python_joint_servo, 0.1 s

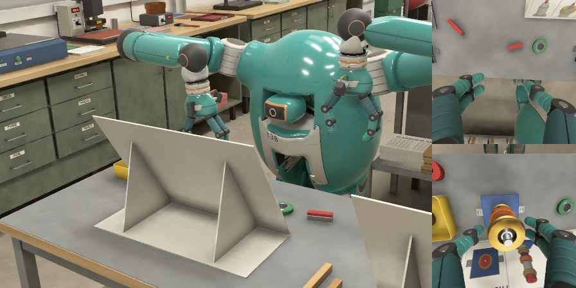R joints 113 59 -75 112 106 -84 -12, 429 -80 121, 0 10 -99, 0 99 10, 69, tips 0 -44 146, 12 43 147, -12 43 147. L joints 105 93 -56 123 -63 103 -30, 363 277 206, 0 0 -100, -1 -100 0, 68, tips 0 43 146, 12 -42 146, -12 -42 146. Torso joints 439. Base. Camera 1498 726 637, -76 -55 -35, -57 82 -5
right.servo_j([1.972, 1.034, -1.310, 1.956, 1.842, -1.464, -0.208])
right.gripper.move(0.069)
right.move_thumb(0.000, -0.044, 0.146)
right.move_index(0.012, 0.043, 0.147)
right.move_middle(-0.012, 0.043, 0.147)
left.servo_j([1.838, 1.615, -0.975, 2.153, -1.099, 1.790, -0.523])
left.gripper.move(0.068)
left.move_thumb(0.000, 0.043, 0.146)
left.move_index(0.012, -0.042, 0.146)
left.move_middle(-0.012, -0.042, 0.146)
torso.move(0.439)
base.move(0.000, 0.000, 0.000)

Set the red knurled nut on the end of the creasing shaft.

right.servo_j([2.029, 1.043, -1.263, 1.919, 1.913, -1.535, -0.223])
left.move_index(0.012, -0.043, 0.146)
